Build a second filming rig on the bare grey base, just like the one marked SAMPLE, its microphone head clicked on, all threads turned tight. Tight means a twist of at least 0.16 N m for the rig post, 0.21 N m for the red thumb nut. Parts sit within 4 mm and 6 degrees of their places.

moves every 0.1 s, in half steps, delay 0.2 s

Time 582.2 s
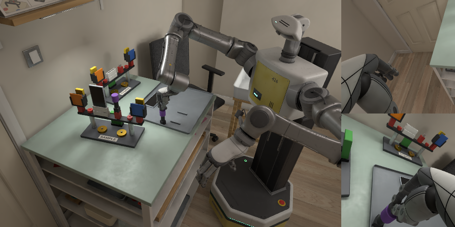C538 R489694511497600500441498581000t519550632i526555635m505539626r489545562e512605566 L538663381500600500592500538104t509510633i525388635m506387635r489387631e642631359

Rt502510494i499493498m501508505
Rt500501498i499499500m501510506r500501498
Rt499495500i500503501m501513507r500501499
R504544505i501504502r500501501
R505528503r500499504
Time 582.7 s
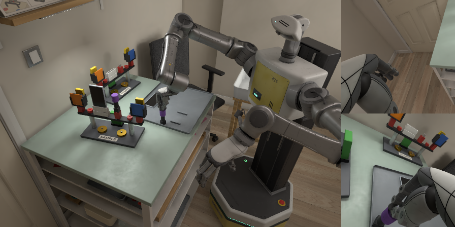C538 R489694511497600500441498581000t518545632i526552634m506546630r489547558e512605566 L537663381500600500592500538104t509510633i525388635m506387635r489387631e642631359

R505508503t500499500i502506503r500499504
R504492505t499493500i504513503m500509502r500498505
R504478505t497482501i504522504m501520503r500498507
R505478503t496476501i502527501m500523501r500498507
R505486503i501523500m500520500r500499506
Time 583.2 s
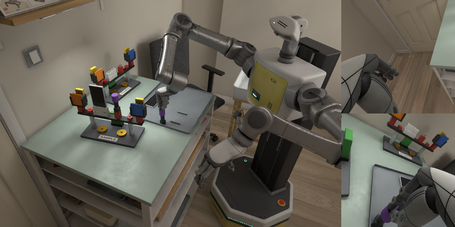C538 R489692511500600500441500581010t516535632i528561637m506561635r489544565e512604567 L536664381500600500592500538104t509510633i525388635m506387635r489387631e643631359

Ri499513497
Rt500498500i498505498
Ri498501499
hold
Rt500501501i499499500
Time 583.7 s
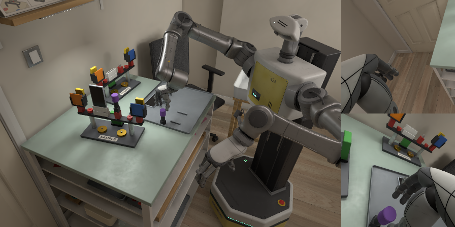C538 R489691511500600500441500581048t513518633i527583636m506581635r489543571e513603567 L537664381500600500592500538104t509510633i525388635m506387635r489387631e643631359

R502502501t500501501
R501516503i499499499
R500532504500502500500t500501500
R500540504t500501500i500499499m501500500
R501536503t500501500
R501520503
